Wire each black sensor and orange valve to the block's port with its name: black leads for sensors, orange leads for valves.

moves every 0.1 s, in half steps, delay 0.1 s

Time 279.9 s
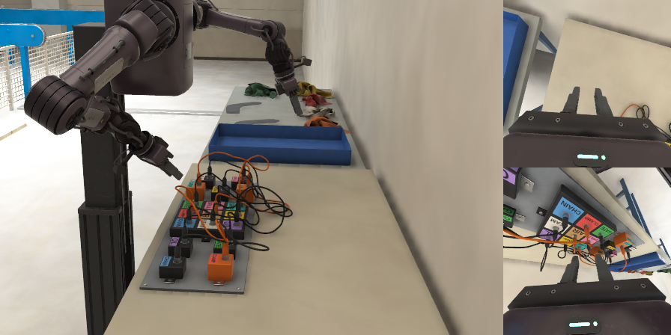C518 R451625630552572546434500575032e406555527 L544604741537593504511500401028e454524772

hold
hold
hold
hold
Re508504498
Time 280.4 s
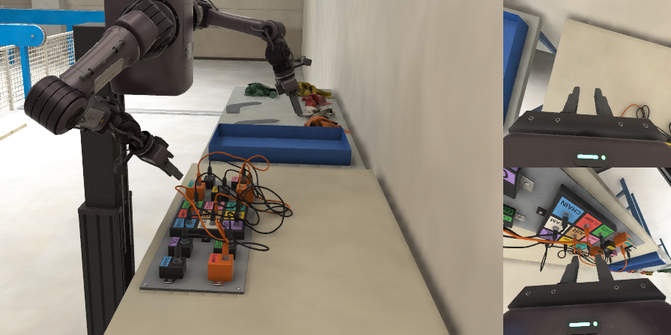C518 R451625630552572546434500575032e406555527 L544604741537593504511500401028e454524772

Re522514495
Re534522494
Re538522496
Re538522496
Re538522498
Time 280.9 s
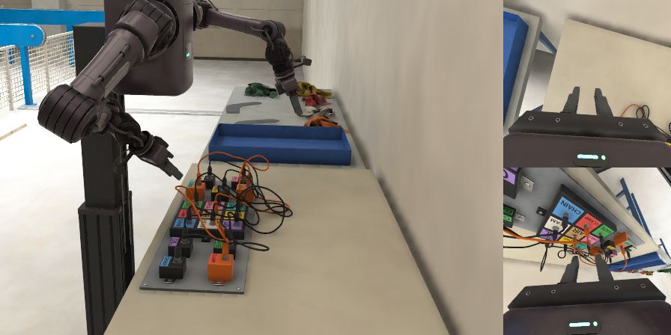C518 R451625630552572546434500575032e414560525 L544604741537593504511500401028e454524772

Re538522500
Re538522502
Re538522504
Re538522504
Re540522506
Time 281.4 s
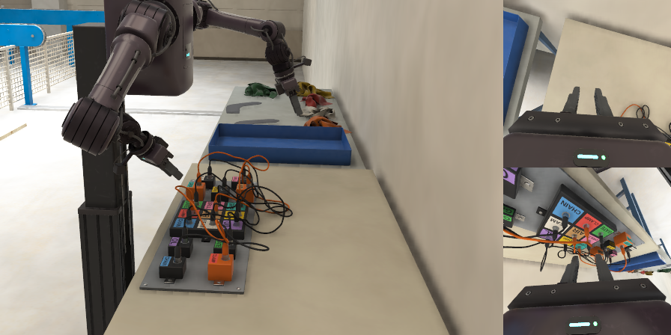C518 R451625630552572546434500575032e425566526 L544604741537593504511500401028e454524772

R500492496e538514504
R511468483e523488487
R518454475e512468473
R519468481498496496500e515474477
R515488489498492492500e519482485
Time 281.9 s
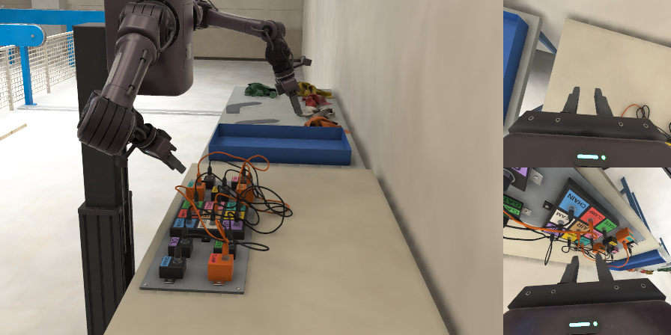C518 R455618627552572546433502574032e432563523 L544604741537593504511500401028e454524772

R516496493498490492500e519484487
R516498493498490494500
R516498493498492494500e523488491
R514496497498492494500e556506501
R516496493498490494500e589510511
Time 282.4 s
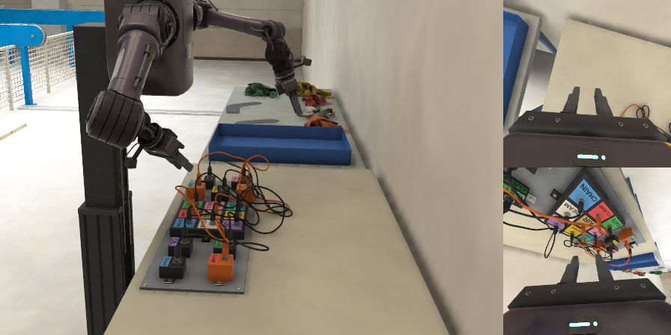C518 R459617626552570549427507568032e440561520 L544604741537593504511500401028e454524772

R517500489496490492500e585502507
R517502489496490492500e558492502
R521504491493484488500e540474492
R541514487485468477500e516438467
R559526482476452469500e489412457
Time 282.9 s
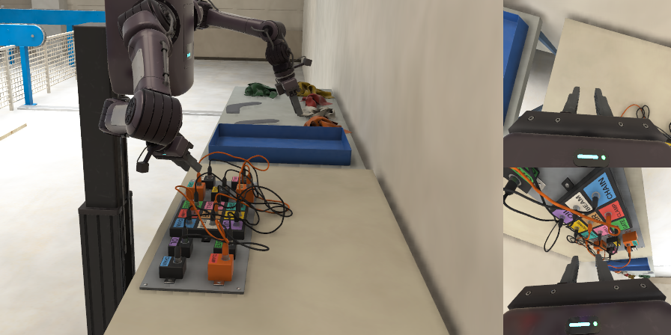C518 R469620623552567554416526548032e454555518 L544604741537593504511500401028e454524772

R565536474472444468500e474412462
R564540464468444468500e466428470
R565542452464444470500e467444480
R565538442460446472500e475456487
R568532430458448472500
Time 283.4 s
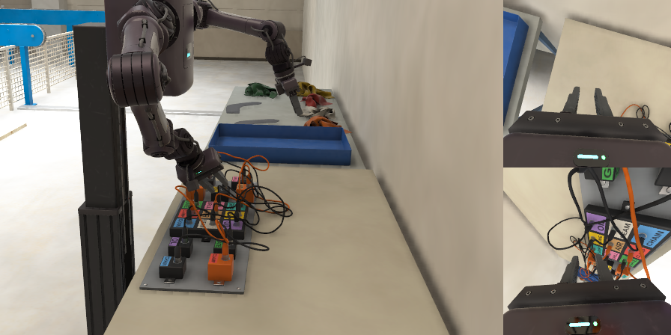C518 R486629612543571556416555495032e447537511 L544604741537593504511500401028e454524772

R569526418454450477500
R572516407453452479500
R570506402455456483500
R566494398455462487500
R562484394455466487500
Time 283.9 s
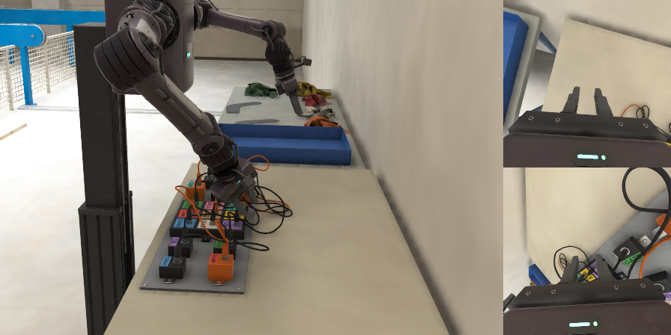C518 R508632584536585537445552435032e444529510 L544604741537593504511500401028e454524772

R558472394455468489500
R552462395457472493500
R546452395460476494500
R542446397462480496500
R536438400464482498500
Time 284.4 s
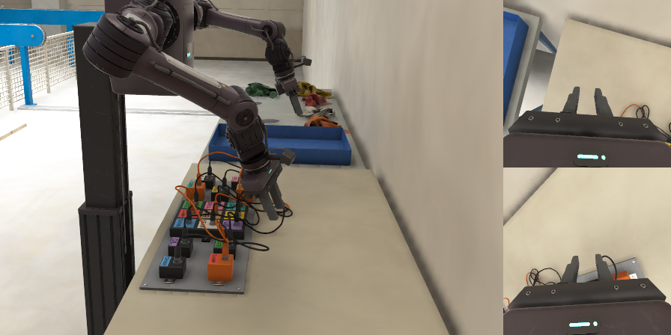C518 R521620555536593511466524409032e440524509 L544604741537593504511500401028e454524772

R532434402464484498500
R528432404468486500500
R525438412472488500500
R526456426482494499500
R525476446490498501500
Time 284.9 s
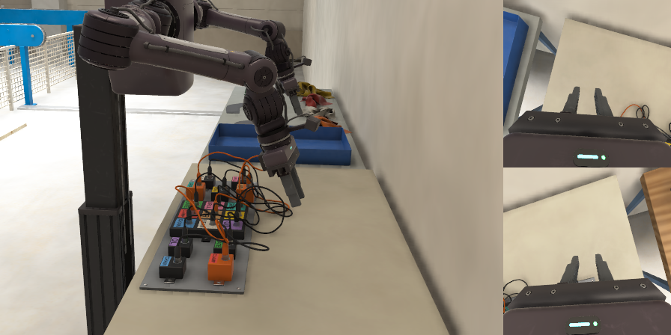C518 R529605533536593493476502403032e437522509 L544604741537593504511500401028e454524772

R515492475
R504498494
hold
hold
hold
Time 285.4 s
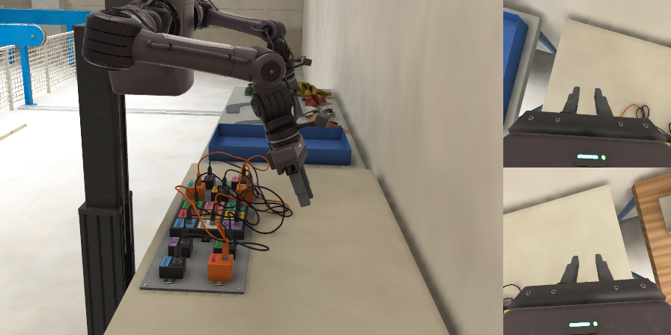C518 R531604530536593491477500403032e438522509 L544604741537593504511500401028e454524772

hold
R496500502
hold
hold
hold
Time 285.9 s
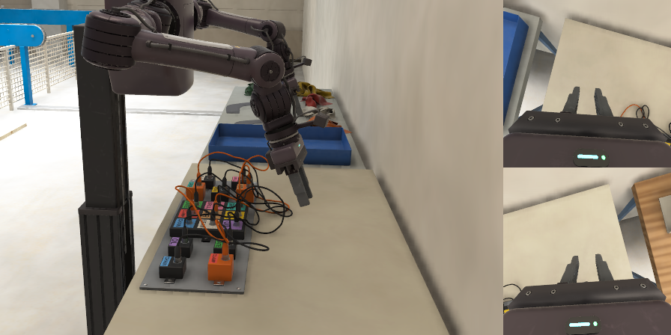C518 R531604530536593491477500403032e438522509 L544604741537593504511500401028e454524772

hold
hold
R498500500
hold
hold
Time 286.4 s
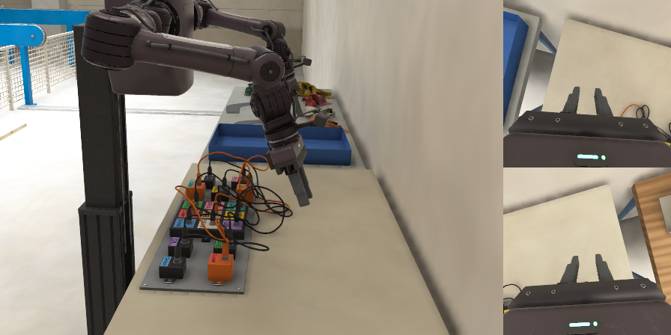C518 R531604530536593491477500403032e438522509 L544604741537593504511500401028e454524772

hold
hold
hold
hold
hold
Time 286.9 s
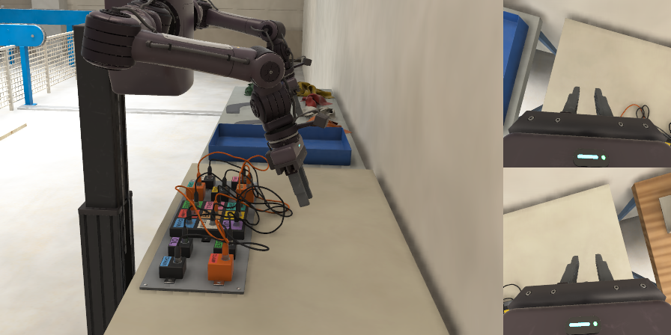C518 R531604530536593491477500403032e438522509 L544604741537593504511500401028e454524772

done
